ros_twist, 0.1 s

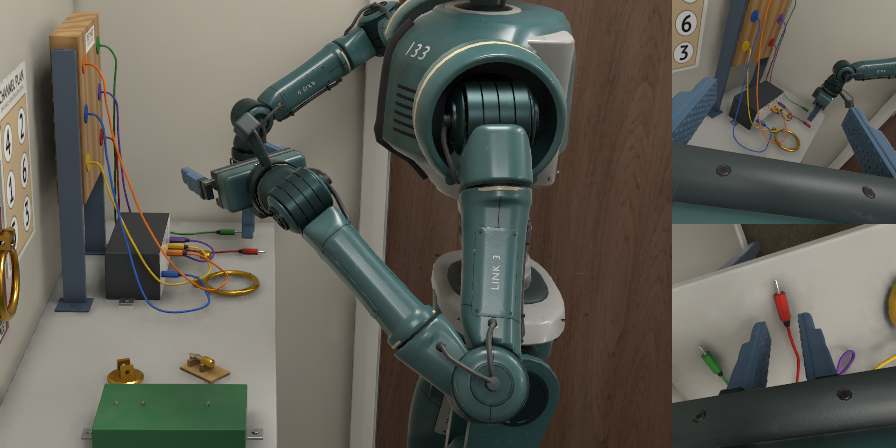R 352 -424 51, 2 1 -100, 4 100 1, 26. L 364 84 329, 42 -90 -7, -89 -43 17, 110. Base. Camera 307 1507 763, -6 -94 -34, -100 5 4

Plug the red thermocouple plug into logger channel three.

right_twist: {linear: {x: 0.000, y: 0.000, z: -0.086}, angular: {x: 0.00, y: 0.00, z: 0.04}}
right_gripper: {position: 0.024}
left_twist: {linear: {x: 0.000, y: 0.000, z: 0.000}, angular: {x: 0.00, y: 0.00, z: 0.00}}
left_gripper: {position: 0.110}
cmd_vel: {linear: {x: 0.000, y: 0.000}, angular: {z: 0.00}}
